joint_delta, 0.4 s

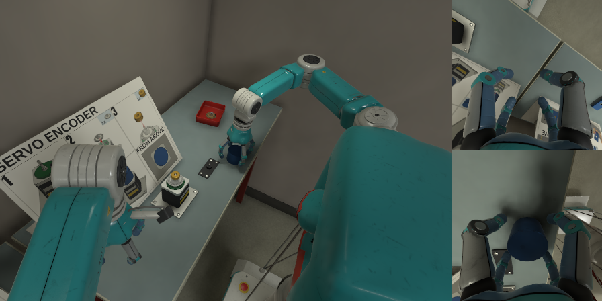R joints 76 66 -73 120 88 -82 -64, 403 -235 30, -1 1 -100, -70 72 2, 85, tips 0 -49 123, 49 0 123, 0 49 123, -49 0 123. L joints 88 66 -63 105 -79 98 -135, 459 253 172, 0 0 -100, -97 24 0, 60, tips 0 37 123, 37 0 123, 0 -36 123, -36 0 123. Torso joints 331. Base. Camera 250 383 644, 21 -69 -69, -90 -42 14

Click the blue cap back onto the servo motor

R500500500500500500500496t500504500i496500500m500496500r504500500 L501500499499500504503501t500500500i501500499m500500500r500500500 B500500500
